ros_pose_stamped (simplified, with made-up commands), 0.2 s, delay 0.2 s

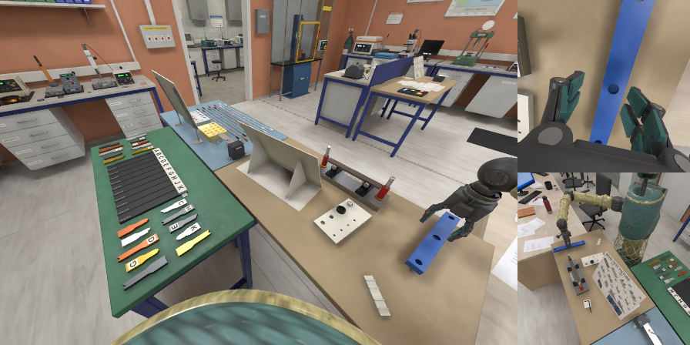R 634 -452 95, 0 1 -100, -66 -75 -1, 68. Base. Camera 130 26 612, 72 24 -65, 32 -95 0
pose: {position: {x: 0.6341, y: -0.4516, z: 0.0947}, orientation: {x: -0.936, y: 0.351, z: -0.001, w: 0.005}}
gripper: {position: 0.0679}
base: {forward: 0.0000, left: 0.0000, turn_left: 0.000}

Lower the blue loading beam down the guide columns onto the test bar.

pose: {position: {x: 0.6212, y: -0.4665, z: 0.0818}, orientation: {x: -0.948, y: 0.319, z: 0.001, w: 0.001}}
base: {forward: 0.0001, left: 0.0000, turn_left: 0.000}
